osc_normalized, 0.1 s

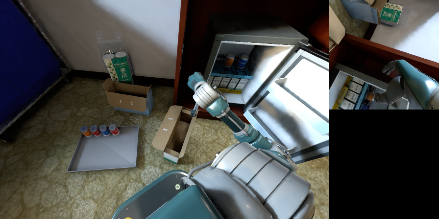R 430 -470 421, 21 -88 -44, 97 24 -2, 65, tips 15 7 124, 23 86 126, 6 86 126, -10 40 66, -21 39 60. Base. Head -32 52. Camera 114 -44 829, 52 -32 -79, -53 -85 0

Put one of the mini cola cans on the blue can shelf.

[0.000, 0.000, 0.000, 0.000, 0.000, 0.000, -0.34, 0.000, 0.000, 0.000, 0.000, 0.000, 0.000, 0.000, 0.000, 0.000, 0.000, 0.000, 0.000, 0.000, 0.000, 0.000, 0.060, 0.171, 0.033, 0.000, 0.000]
